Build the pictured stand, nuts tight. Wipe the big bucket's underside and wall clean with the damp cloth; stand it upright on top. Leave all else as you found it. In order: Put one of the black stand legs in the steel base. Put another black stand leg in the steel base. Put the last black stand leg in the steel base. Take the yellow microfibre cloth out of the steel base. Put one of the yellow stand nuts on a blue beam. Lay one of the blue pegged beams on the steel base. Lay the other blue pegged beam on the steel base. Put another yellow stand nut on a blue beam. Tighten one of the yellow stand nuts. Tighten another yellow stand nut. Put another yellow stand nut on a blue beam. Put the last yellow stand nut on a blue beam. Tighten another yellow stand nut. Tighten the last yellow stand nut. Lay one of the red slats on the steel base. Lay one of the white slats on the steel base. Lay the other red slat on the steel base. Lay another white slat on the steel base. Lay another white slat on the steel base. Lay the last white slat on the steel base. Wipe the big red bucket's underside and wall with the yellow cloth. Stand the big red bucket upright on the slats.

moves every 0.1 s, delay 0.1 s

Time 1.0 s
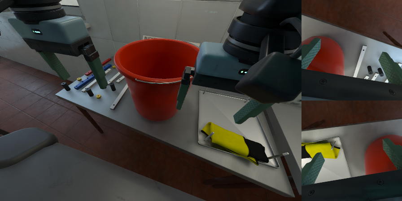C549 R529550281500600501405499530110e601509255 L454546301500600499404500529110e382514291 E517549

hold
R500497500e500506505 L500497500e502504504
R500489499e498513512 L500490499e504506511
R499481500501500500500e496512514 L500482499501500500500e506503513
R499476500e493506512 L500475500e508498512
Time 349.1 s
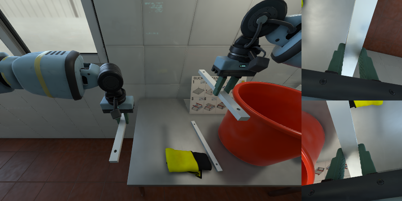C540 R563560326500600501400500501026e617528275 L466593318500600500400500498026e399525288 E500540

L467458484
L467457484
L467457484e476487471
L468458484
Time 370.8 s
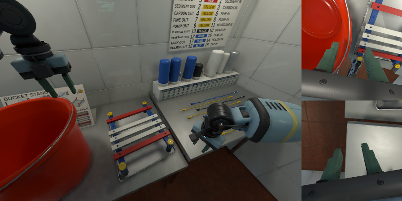C540 R556623306499600501440499580037e623550273 L419560323500600499589500546048e372526266 E500540

B494511500
B492514500
B491517500
B490520500
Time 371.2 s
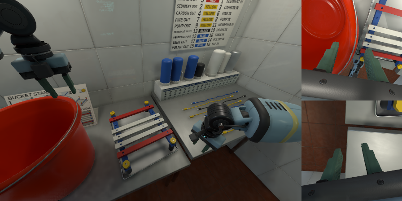C540 R556623306499600501440499580037e623550273 L419560323500600499589500546048e372526266 E500540

B488523500
B487525500
B485527500
B484530500
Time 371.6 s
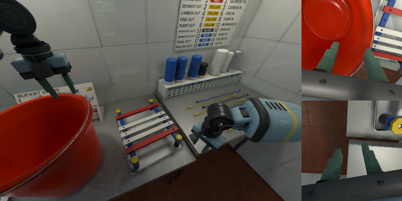C540 R556623306499600501440499580037e623550273 L419560323500600499589500546048e372526266 E500540

B483532500
B483533500
B482534500
B481536500
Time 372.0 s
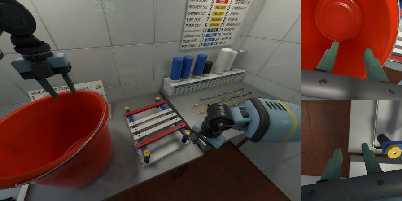C540 R556623306499600501440499580037e622550272 L419560323500600499589500546048e370526265 E500540

B481537500
B480538500
B480538500
B480539500
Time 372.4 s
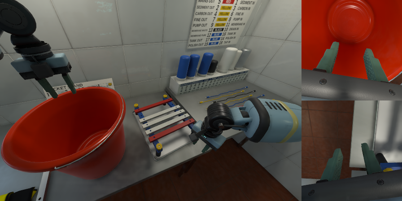C540 R556623306499600501440499580037e621550272 L419560323500600499589500546048e370526265 E500540

B480538500
B480538500
B480538500
B480537500
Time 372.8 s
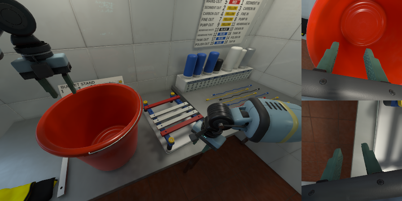C540 R556623306500600501440499580037e624550273 L419560323500600499589500546048e372526266 E500540

B481536500
B482534500
B483533500
B484531500
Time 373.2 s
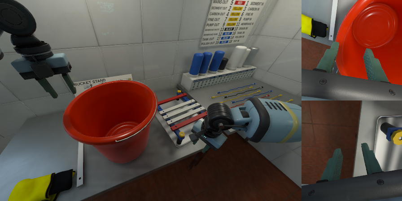C540 R556623306500600501440499580037e622550273 L419560323500600500589500546048e371526265 E500540

B485529500
B486526500
B487524500
B488521500
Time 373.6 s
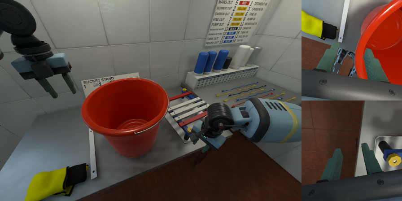C540 R556623306500600501440499580037e624550273 L420560323500600499589500546048e373526266 E500540

B490519500
B492516500
B493513500
B495510500
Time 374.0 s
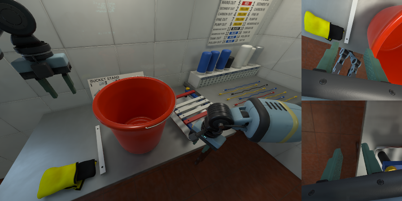C540 R556623306500600501440499580037e624550274 L419560323500600500589500546048e372526267 E500540

B497507500
hold
hold
hold
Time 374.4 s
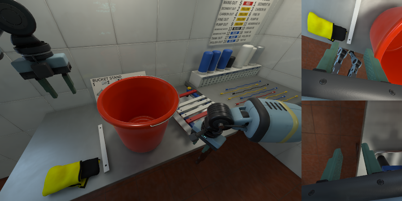C540 R556623306500600501440499580037e624550274 L419560323500600500589500546048e372526266 E500540

hold
hold
hold
L500518502
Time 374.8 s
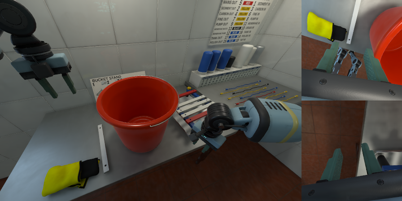C540 R556623306499600501440499580037e623550273 L419560323500600499589500546048e372526266 E500540

L500536504
L499547506
L499549506e496516501
L500550505
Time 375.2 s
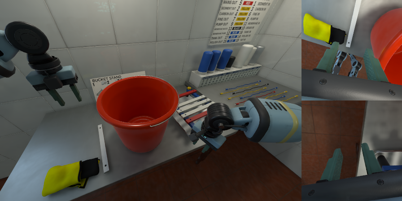C540 R556623306499600501440499580037e624550273 L419573324500600499589500546048e371532267 E500540

L501551506
L500552506
L500550506e501517505
L500550506e502515505
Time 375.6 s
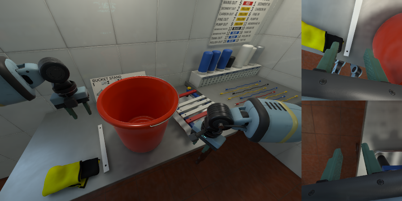C540 R556623306499600501440499580037e623550273 L419596327500600499589500546048e370540268 E500540

L500548506500500501500e504516507
L500542505e504515506
L500532503e502512503
L500517502
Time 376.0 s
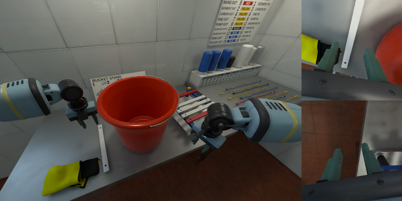C540 R556623306499600501440499580037e624550273 L420615329499600499589501545048e372547272 E500540

hold
hold
hold
L500519501
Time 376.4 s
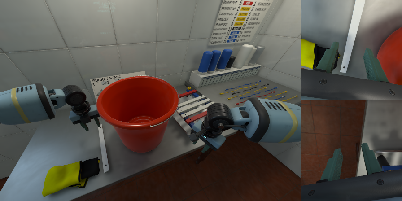C540 R556623306499600501440499580037e623550273 L419621330499600499589501545048e372549272 E500540

L500539502
L500551502
L501551503501500499500e509520508
L501549502e510519508
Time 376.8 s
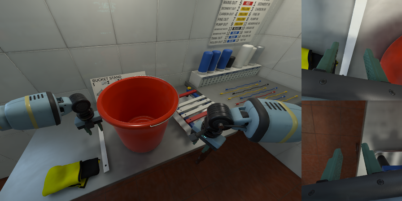C540 R556623306499600501440499580037e623550273 L419632330499600499589501545048e374555274 E500540

L501542502e509518507
L501536501
L500529500
L499516500
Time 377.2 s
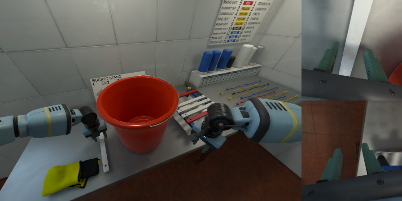C540 R556623306499600501440499580037e624550273 L420654331500600499589500545048e379563277 E500540

L500505500
hold
L500501500500500500470
hold
